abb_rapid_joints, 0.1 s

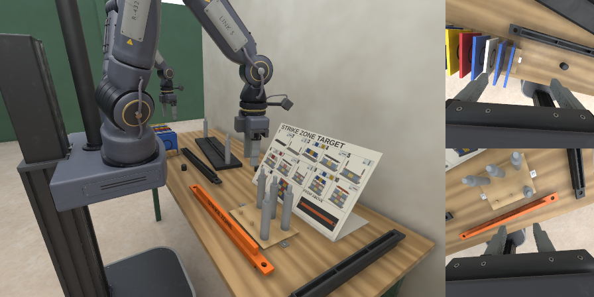R joints -16 16 -46 119 -9 40 -4, 341 -358 269, 0 1 -100, -30 -96 0, 46. L joints 10 14 -22 121 -19 37 -7, 322 378 248, 0 -1 -100, 17 -99 1, 110. Torso joints 586. Base. Camera 12 -801 502, 45 82 -35, 88 -48 0
T_ROB_R: MoveAbsJ [-16.5,16.4,-46.2,119.1,-8.8,40.5,-4.0], vmax, fine, tool0;
T_ROB_R: g_MoveTo 46.2;
T_ROB_L: MoveAbsJ [10.3,13.9,-22.0,121.2,-19.5,37.0,-6.6], vmax, fine, tool0;
T_ROB_L: g_MoveTo 110.0;
Set_torso [586.3];
Set_base [0.0,0.0,0.0];

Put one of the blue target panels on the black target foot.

T_ROB_R: MoveAbsJ [-16.5,16.5,-46.2,119.0,-8.8,40.5,-4.0], vmax, fine, tool0;
T_ROB_L: MoveAbsJ [18.4,18.7,-21.4,123.4,-19.1,27.6,-19.5], vmax, fine, tool0;
T_ROB_L: g_MoveTo 70.0;
Set_base [-0.1,0.1,0.0];
